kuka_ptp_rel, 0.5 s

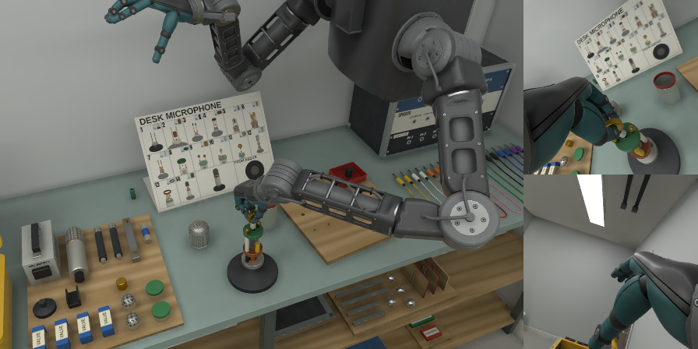R joints 36 15 -29 128 -6 -67 44, 583 -62 629, 76 30 -57, 61 -7 79, 96, tips 15 -12 123, 21 106 124, 4 106 125, -13 107 122. L joints 22 52 -50 118 68 -53 -29, 396 116 217, 1 -5 -100, -27 96 -5, 5, tips 14 -36 124, 24 -56 125, 6 -56 125, -10 -43 56. Torso joints 602. Base. Camera 734 885 1009, -33 -71 -62, -91 41 2

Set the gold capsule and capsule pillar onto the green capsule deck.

L: PTP_REL {A1 -0.23, A2 -0.30, A3 -0.23, A4 -0.65, A5 -0.17, A6 0.41, A7 -0.49}
L: GRIP(0.0)
